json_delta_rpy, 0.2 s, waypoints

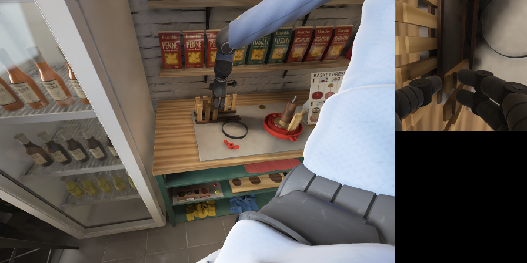R 678 -564 141, 22 -12 -97, -86 44 -25, 19, tips 0 -38 177, 15 4 174, -15 3 174. Base. Camera 122 -54 638, 60 -41 -68, -57 -82 0

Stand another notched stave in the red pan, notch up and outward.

{"arm": {"position": {"x": 0.1, "y": -0.7, "z": -27.2}, "rotation": {"roll": -0.2, "pitch": -0.3, "yaw": 0.0}, "thumb": {"thumb_x": 0.0, "thumb_y": 0.5, "thumb_z": 0.0}, "index": {"index_x": 0.0, "index_y": 0.0, "index_z": -0.5}, "middle": {"middle_x": 0.0, "middle_y": -0.2, "middle_z": -0.9}}}
